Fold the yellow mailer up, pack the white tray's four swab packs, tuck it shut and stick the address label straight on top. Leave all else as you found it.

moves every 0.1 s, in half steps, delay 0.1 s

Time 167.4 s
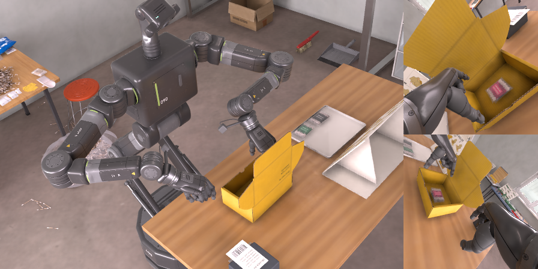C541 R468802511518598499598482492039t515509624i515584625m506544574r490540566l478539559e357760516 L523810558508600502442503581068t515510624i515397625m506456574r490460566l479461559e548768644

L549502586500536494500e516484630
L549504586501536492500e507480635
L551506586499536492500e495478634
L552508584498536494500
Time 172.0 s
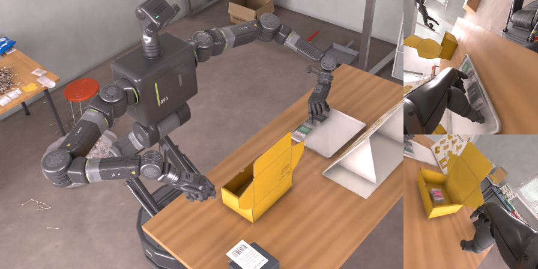C541 R467802511518598499598482492039t515509624i515584625m506544574r490540566l478539559e357761516 L590839647520594471574505568070t515510624i513392623m506456574r490460566l479461559e541763709

Lt501489501i503510503
Lt500487501i502513503
Lt500490500
Lt500498500i503517503
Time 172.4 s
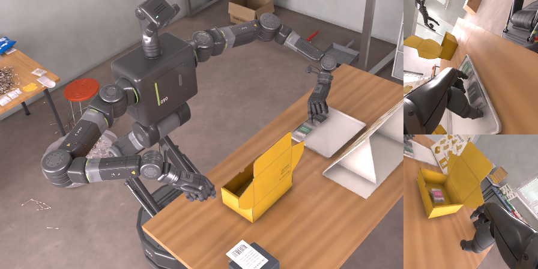C541 R467802511518598499598482492039t515509624i515584625m506544574r490540566l478539559e357761516 L589839646520594471574505567058t515498625i512393622m506456574r490460566l479461559e541763709

Li503514503
Lt500495500i504516504r500500499
Lt500486499i504522504m500500497r500500497l500500498
Lt500479499i504530504
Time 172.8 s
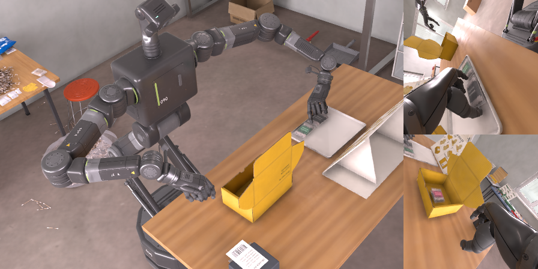C541 R467802511518598499598482492039t515509624i515584625m506544574r490540566l478539559e357761516 L589839646520594471574505567053t515494625i512396623m506456574r490460565l479461559e541763709

Li504530504m500500497r500500497l501500497
Lt500483498i505532502m500500497r500500497
Lt500486498i504527501m500500497l501499497
Lt500489499i505524502m500500497r500500497
Lt499492499i504521502m500500497l500500498
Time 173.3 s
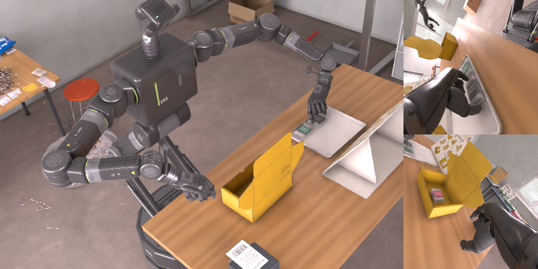C541 R467802511518598499598482492039t515509624i515584625m506544574r490540566l478539559e357761516 L589839646520594471574505567045t516488625i511400623m506456568r490460561l479460555e541763709

Lt499495500i504518503m500500497r500499497l500500498
Lt499496500i504517503m500500497l500500498
L504512504t499495500m500499498l500499498
L504506504t500490499i504522502r500499499
L504496504t500483498i505529502l500499499
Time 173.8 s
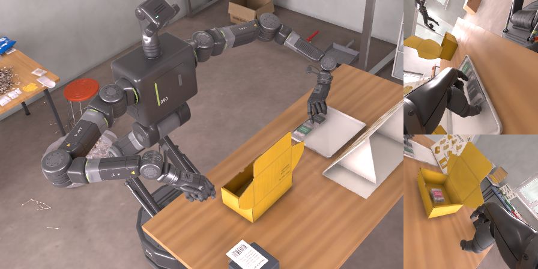C541 R467802511518598499598482492039t515509624i515584625m506544574r490540566l478539559e357761516 L589839646520594471574505567046t516489625i511400623m506456564r490459558l479460552e541763709

L502462502t500482498i504530502m500500499r499499499l500499499
L494430494i504528501r499499499
L473426466t500493499
L447446440502498498500t499517501i499488500m500501508r500502507l501502506
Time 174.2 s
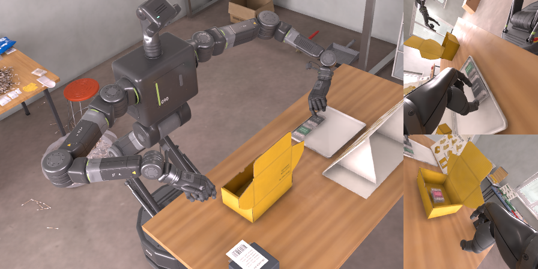C541 R468802511517598499598482492039t515509624i515584625m506544574r490540566l478539559e357761516 L589832646521594473574503568018t516474623i515427626m506455563r490458557l478459551e540760712

L434462425t499522501i499482500
L458480451
L485494481m500500505r500500502l500500502
Lr500500502l500500502
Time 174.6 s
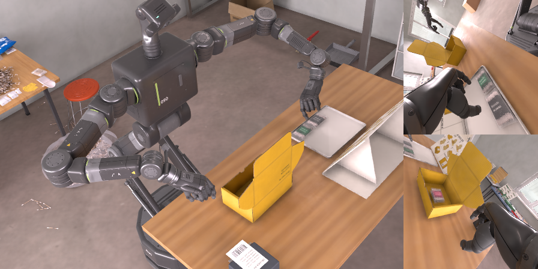C541 R467802511518598499598482492039t515509624i515584625m506544574r490540566l478539559e357761516 L579823634523594474573501568043t515492624i515413625m506456571r490460563l479461557e538758714

Lr500500502
Lr500500502l500500502
L498498500
L500500502500488502500
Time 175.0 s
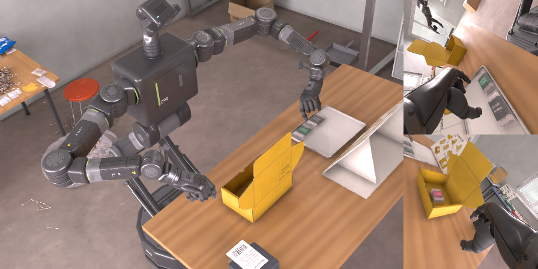C541 R468802511518598498598482492039t515509624i515584625m506544574r490540566l478539559e357761516 L579824634522594474573501568046t515495624i515412625m506457574r490460565l479461559e538758714

L500502506502474506500
L501502510501464508500
L501502510501462508500
L501504510501462508500
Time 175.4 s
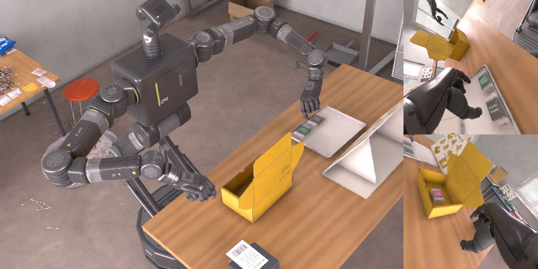C541 R468802511518598499598482492039t515509624i515584625m506544574r490540566l478539559e357761516 L579824635523595478561503579046t515495624i515412625m506457574r490460566l478461560e537758717

L501504510501462510500
L501504510501462510500
L501502510501462508500
L501502508501462508500
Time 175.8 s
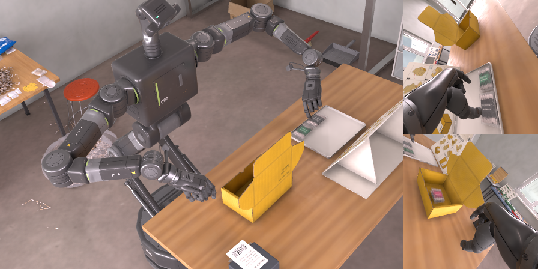C541 R468802511518598499598482492039t515509624i515584625m506544574r490540566l478539559e357761516 L580825637521597486536506593046t515495624i515412625m506457574r490460566l478461560e534756721

L501504508501462508500
L501504508501464508500
L501504510501464508500
L503502510501462508500
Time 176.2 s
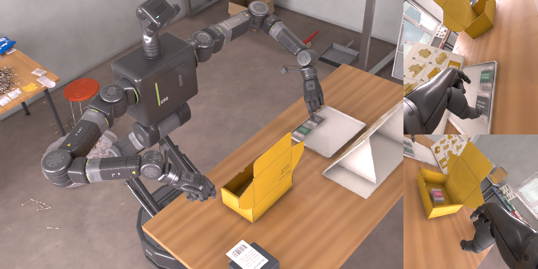C541 R468802511518598499598482492039t515509624i515584625m506544574r490540566l478539559e357761516 L580827639518598492509506599046t515495624i515412625m506457574r490460566l478461560e531755723

L503502508501462508500
L503504508501462510500
L503504510501462510500
L503504510501462508500
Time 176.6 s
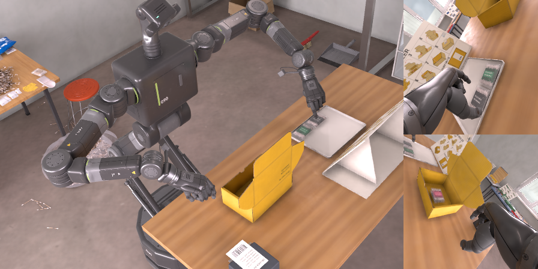C541 R468802511518598498598482492039t515509624i515584625m506544574r490540566l478539559e357761516 L581828642513599498481505598046t515495624i515412625m506457574r490460566l478461560e530754725

L503504510501462508500
L501504510501462510500
L503502510503462510500
L503504508503460508500
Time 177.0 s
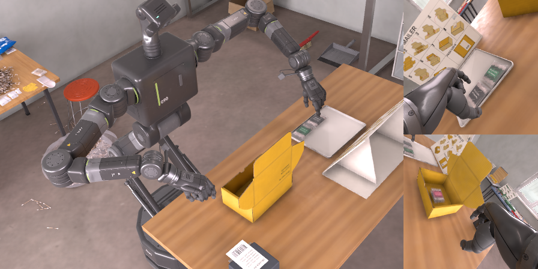C541 R468802511518598498598482492039t515509624i515584625m506544574r490540566l478539559e357761516 L581829644506600501455502589046t515495624i515412625m506457574r490460566l478461560e529753726

L503504508501460508500
L503512508501464508500
L501520508501468508500
L500530506502480506500
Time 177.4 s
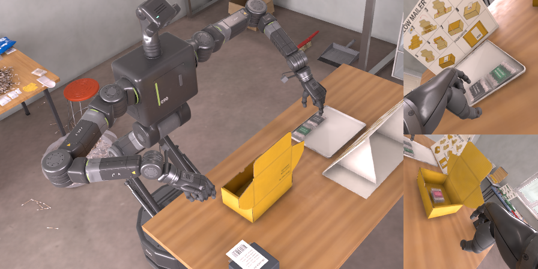C541 R468802511518598498598482492039t515509624i515584625m506544574r490540566l478539559e357761516 L582830647499600503432497573046t515495624i515412625m506457574r490460566l478461560e529753726

L500536502500492502500
L500528500
L500512500
L504510496
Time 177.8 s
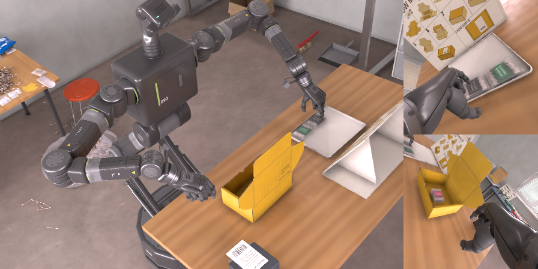C541 R468802511518598498598482492039t515509624i515584625m506544574r490540566l478539559e357761516 L582836647497600502425496566045t515495624i515413625m506457574r490460566l478461560e531754724

L513508489
L519508483
L522508480i500496501
L517502483i500495501
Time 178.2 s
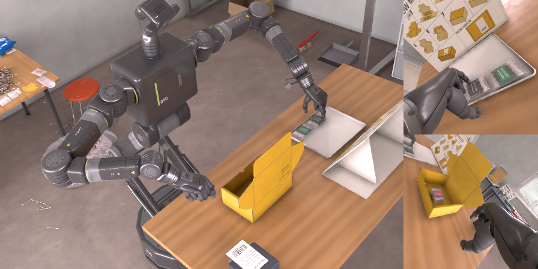C541 R467802511518598498598482492039t515509624i515584625m506544574r490540566l478539559e357761516 L584836645497600502425497566044t515495624i515415625m506457574r490460566l478461560e532756723

L511492489
L515490483500500498500i500497500
L524494470494500494500i500500499
L520506474494500494500i500502499
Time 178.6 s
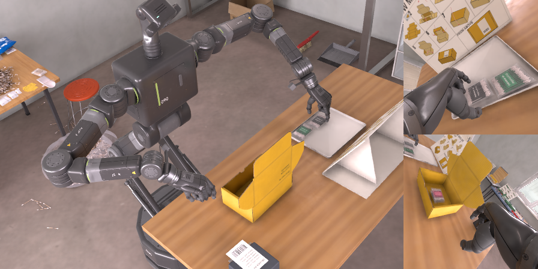C541 R468802511518598499598482492039t515509624i515584625m506544574r490540566l478539559e357761516 L588835642497600503425496566047t515495624i515410626m506457574r490460566l478461560e534757720

L509516487i500502500
L502518498
L498518500
L498520502
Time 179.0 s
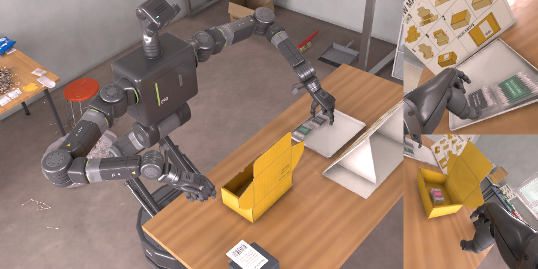C541 R468802511518598499598482492039t515509624i515584625m506544574r490540566l478539559e357761516 L591837638500600500425500566047t515496624i515411625m506457574r490460566l478461560e536760717

Lt501498501
hold
Lt502497501
hold
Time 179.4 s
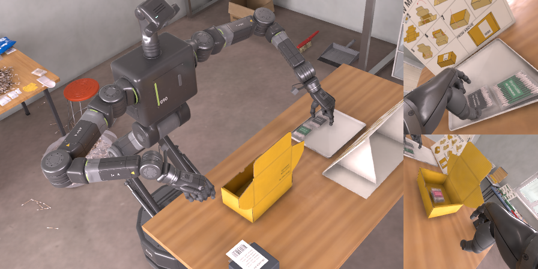C541 R467802511518598499598482492039t515509624i515584625m506544574r490540566l478539559e357761516 L591838638499600501425499566047t514496624i515412626m506457574r490460566l478461560e537760716

L498508504498502498500t503497501
L498494506498506498500t503497501
L495492508498506498500
L493494509
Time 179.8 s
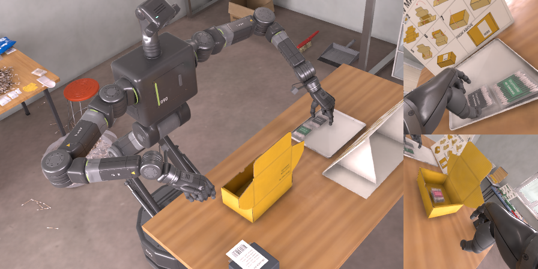C541 R467802511518598499598482492039t515509624i515584625m506544574r490540566l478539559e357761516 L590837638499600501427499568045t515494624i515412626m506457574r490460566l478461560e536759717

L491502507
L496510504
L498514500t500501500
L498520500t500501500
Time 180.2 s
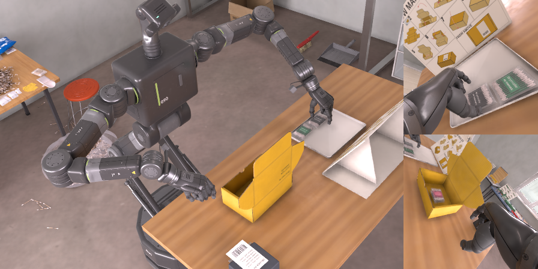C541 R468802511518598498598482492039t515509624i515584625m506544574r490540566l478539559e357761516 L589837639500600500427500569044t516493625i515412626m506457574r490460566l478461560e535759718

L500520502t500501500
L500520504
hold
hold
